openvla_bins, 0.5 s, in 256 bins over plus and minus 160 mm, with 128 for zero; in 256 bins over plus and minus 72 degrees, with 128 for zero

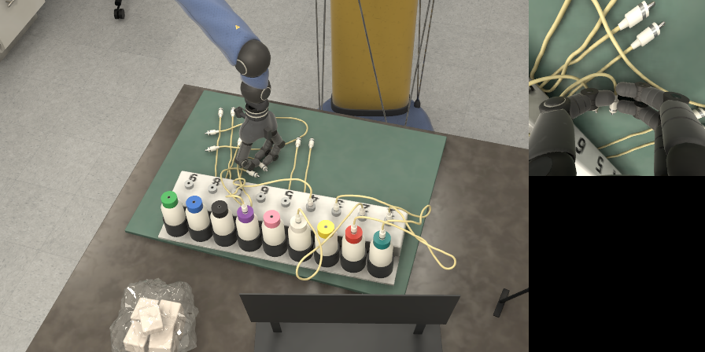R -12 -36 2031, 4 71 71, 76 -48 44, 1, tips 0 -14 158, 15 8 159, -15 11 159. Base. Camera 1548, -8 -64 -77

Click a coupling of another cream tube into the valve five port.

127 122 122 128 128 128 0 128 126 129 128 129 129 128 129 129 128 128 128
